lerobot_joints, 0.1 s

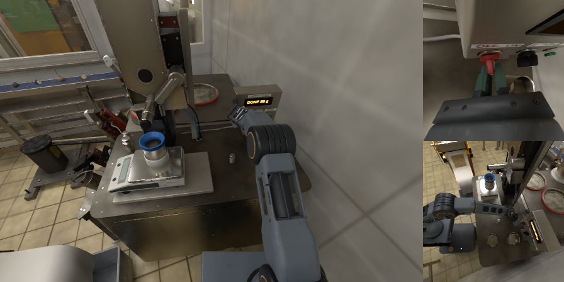R joints -6 52 68 -49 28 24, 756 0 133, 64 -30 -71, 13 -87 48, 11. Torso joints 519. Base. Camera 22 167 701, 72 0 -69, 0 -100 0
{"j1.pos": -5.5, "j2.pos": 51.5, "j3.pos": 68.0, "j4.pos": -48.7, "j5.pos": 28.4, "j6.pos": 24.4, "grip.pos": 12, "t1.pos": 519.3, "forward.pos": 0.0, "left.pos": 0.0, "turn_left.pos": 0.0}

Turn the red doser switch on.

{"j1.pos": -2.2, "j2.pos": 51.1, "j3.pos": 66.4, "j4.pos": -19.7, "j5.pos": 25.8, "j6.pos": 3.6, "grip.pos": 7, "t1.pos": 519.2, "forward.pos": -0.1, "left.pos": 0.0, "turn_left.pos": 0.0}
